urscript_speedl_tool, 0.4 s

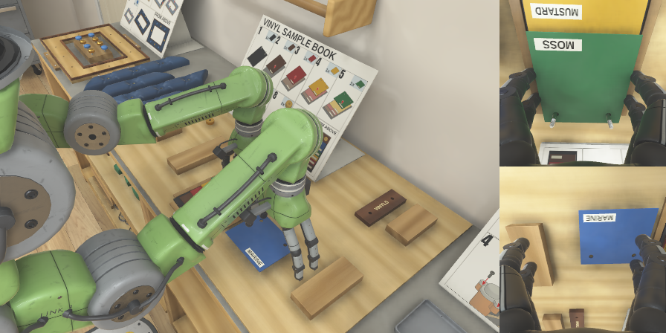R 70 583 446, 0 100 0, -59 0 81, 126, tips 18 -74 146, 18 74 147, -18 74 147, -18 -74 146. L 7 631 667, -1 100 0, -60 0 80, 116, tips 18 67 148, 18 -65 148, -18 -65 148, -18 66 148. Base. Camera 1447, 1 66 75, 100 -2 0

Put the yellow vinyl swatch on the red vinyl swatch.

speedl(in_tool([0.000, 0.112, 0.041, 0.00, 0.00, 0.00]), a=5) # right
rq_move(0) # right
set_thumb([0.000, 0.000, 0.000]) # right
set_index([0.000, 0.000, 0.000]) # right
set_middle([0.000, 0.000, 0.000]) # right
set_ring([0.000, 0.000, 0.000]) # right
speedl(in_tool([0.000, 0.001, -0.003, 0.00, 0.00, 0.00]), a=5) # left
rq_move(10) # left
set_thumb([0.000, 0.008, -0.001]) # left
set_index([0.000, -0.011, -0.003]) # left
set_middle([0.000, -0.011, -0.003]) # left
set_ring([0.000, 0.011, -0.003]) # left
set_base([0.000, 0.000, 0.000])
